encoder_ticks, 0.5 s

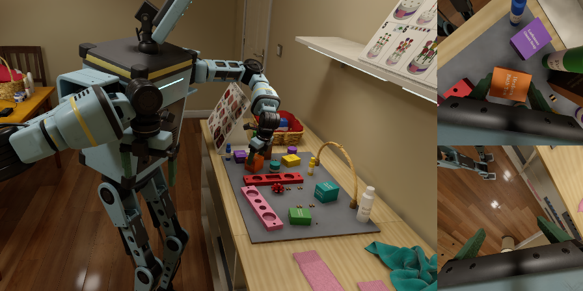R joints 97 82 -62 132 -75 107 -47, 297 -364 1140, 0 0 -100, 99 17 0, 110. L joints 97 57 -113 111 88 -78 39, 347 311 881, -25 7 -96, 26 96 0, 69. Torso joints 499. Base. Camera 746 -923 1576, -38 81 -44, 90 44 3
3154,2975,1342,3548,1198,3269,1512,110,3156,2694,765,3309,3045,1164,2488,69,499,0,0,2048

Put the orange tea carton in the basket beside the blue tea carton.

3156,2975,1343,3548,1199,3270,1513,110,3305,2775,816,3357,3150,1008,2410,67,498,0,0,2048
